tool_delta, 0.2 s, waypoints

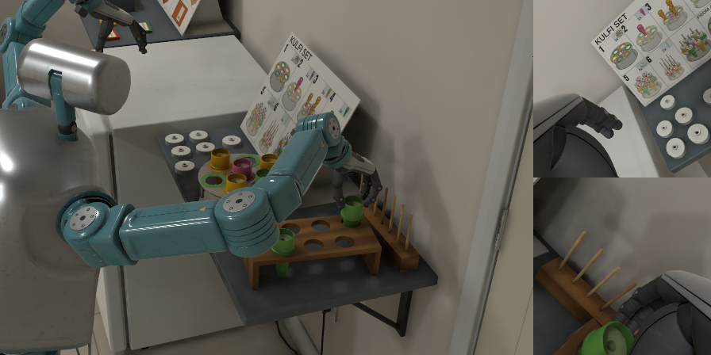R 211 924 1387, 0 100 0, 91 0 41, 36, tips 15 21 124, 21 73 125, 4 73 125. L -334 781 1800, 0 100 0, -88 0 -48, 96, tips 15 12 123, 21 -106 124, 4 -106 125. Base. Camera 1055, 2 53 85, 100 -3 0

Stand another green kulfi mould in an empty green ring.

R503498448500500500485t502518495i499488498m501493498 L500500500 B500500500
